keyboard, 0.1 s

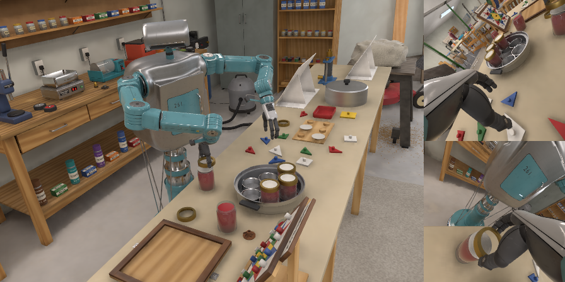R -77 682 1221, 0 100 0, -27 0 96, 65, tips 15 6 124, 24 87 125, 6 86 125. L 218 686 1449, 0 100 0, -27 0 96, 76, tips 15 -1 124, 24 -92 126, 6 -93 125. Base. Camera 818, -4 44 90, 100 8 0

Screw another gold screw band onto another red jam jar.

R> a2 f4 s1 x15
